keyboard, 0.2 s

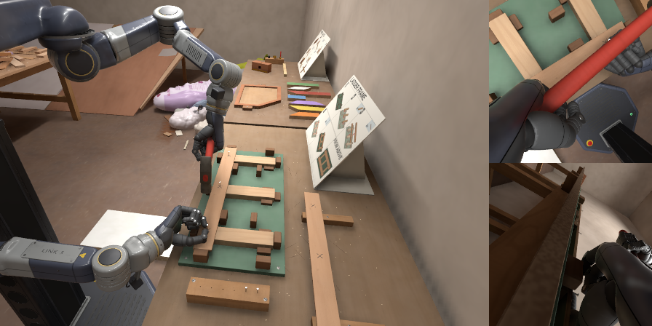R -72 529 509, 97 15 19, -18 -8 98, 2, tips 16 34 105, 18 59 107, 7 44 68, -10 41 60, -22 40 55. L -136 417 673, -79 59 -19, -62 -75 23, 0, tips 35 -65 102, 21 -42 64, 5 -40 64, -10 -37 60, -22 -34 57. Base. Camera 573, 2 55 84, 100 -3 0

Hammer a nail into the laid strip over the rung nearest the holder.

R> a4 r2 x1 middle 0 0 2 ring 0 -1 2 little 1 0 1
